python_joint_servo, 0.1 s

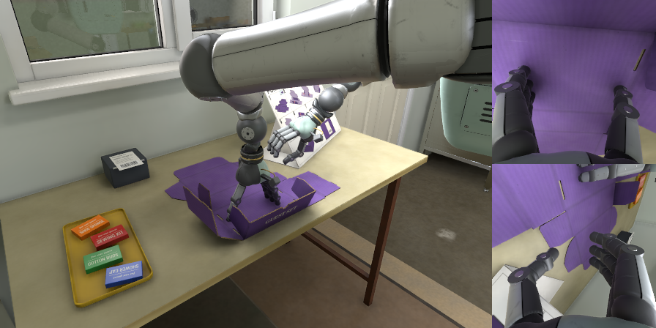R joints 68 55 -101 96 -22 2 58, 587 -161 80, 37 59 -72, 27 67 69, 49, tips 0 -34 144, 23 33 147, 0 32 147, -23 32 147. L joints 78 12 -109 76 -66 -6 53, 529 49 18, 1 -1 -100, 21 98 0, 126, tips 0 76 145, 23 -74 147, 0 -74 147, -23 -73 147. Torso joints 769. Base. Camera 35 621 544, 59 -66 -46, -75 -66 -2
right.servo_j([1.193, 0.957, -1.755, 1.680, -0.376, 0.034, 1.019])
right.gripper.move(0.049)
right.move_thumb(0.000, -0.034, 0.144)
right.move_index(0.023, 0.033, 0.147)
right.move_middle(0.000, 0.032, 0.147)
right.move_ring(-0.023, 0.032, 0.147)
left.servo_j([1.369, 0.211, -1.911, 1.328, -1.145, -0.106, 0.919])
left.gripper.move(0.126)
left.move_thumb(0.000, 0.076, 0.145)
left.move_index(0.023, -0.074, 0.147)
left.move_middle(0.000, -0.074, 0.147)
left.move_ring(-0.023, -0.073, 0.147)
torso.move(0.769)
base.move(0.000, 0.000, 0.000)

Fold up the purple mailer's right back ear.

right.servo_j([1.149, 0.971, -1.756, 1.654, -0.325, 0.049, 0.989])
right.gripper.move(0.050)
right.move_thumb(0.000, -0.035, 0.145)
right.move_middle(0.000, 0.033, 0.147)
right.move_ring(-0.023, 0.033, 0.147)
left.servo_j([1.354, 0.191, -1.926, 1.301, -1.142, -0.114, 0.917])
left.gripper.move(0.117)
left.move_thumb(0.000, 0.068, 0.147)
left.move_index(0.023, -0.070, 0.148)
left.move_middle(0.000, -0.069, 0.149)
left.move_ring(-0.023, -0.071, 0.148)
torso.move(0.768)
